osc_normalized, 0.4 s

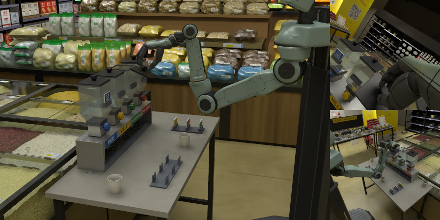R 608 -366 1107, 40 -8 -91, 87 -26 41, 15, tips 20 39 148, 31 73 150, 7 74 150, -13 52 67. Base. Camera 1031 1436 1512, -26 -91 -32, -96 28 -1

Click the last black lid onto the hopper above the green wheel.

[0.194, -0.327, 0.239, 0.039, 0.171, -0.011, 0.99, 0.000, 0.000, 0.000, 0.000, 0.000, 0.000, 0.000, 0.000, 0.000, 0.000, 0.000, 0.000, 0.000, 0.000, 0.000]
